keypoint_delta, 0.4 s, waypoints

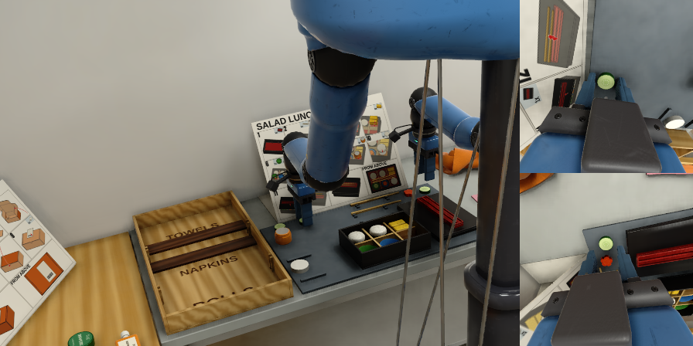R 379 841 1643, 0 100 0, 31 0 -95, 39. L 16 887 1538, 0 100 0, 31 0 -95, 40. Base. Camera 1762, -5 43 90, 99 12 0

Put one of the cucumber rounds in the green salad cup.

R499500499 L500500499497500512503499493 B500500500
